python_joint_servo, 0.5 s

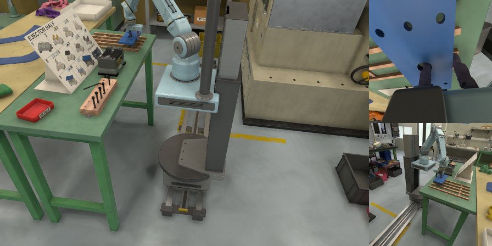R joints 39 44 -5 95 -8 48 31, 471 -370 880, 0 0 -100, -100 -1 0, 37. Torso joints 515. Base. Camera -92 1323 1597, 8 -77 -63, -99 -14 4
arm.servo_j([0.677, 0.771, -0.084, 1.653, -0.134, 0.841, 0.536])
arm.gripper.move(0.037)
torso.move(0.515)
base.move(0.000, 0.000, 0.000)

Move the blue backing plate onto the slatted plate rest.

arm.servo_j([0.690, 0.815, -0.075, 1.658, -0.107, 0.769, 0.535])
arm.gripper.move(0.000)
